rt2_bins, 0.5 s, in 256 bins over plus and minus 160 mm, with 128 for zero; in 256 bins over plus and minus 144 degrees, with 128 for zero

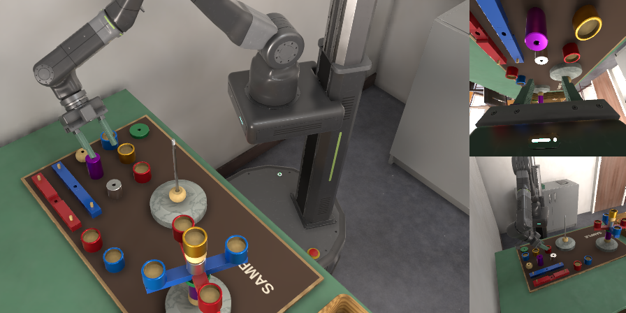R 578 154 143, -33 57 -75, -86 -50 0, 56. Base. Camera 516 1183 1147, -19 -66 -73, -97 26 2

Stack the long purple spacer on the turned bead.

0 155 106 94 128 128 128 126 128 128 128
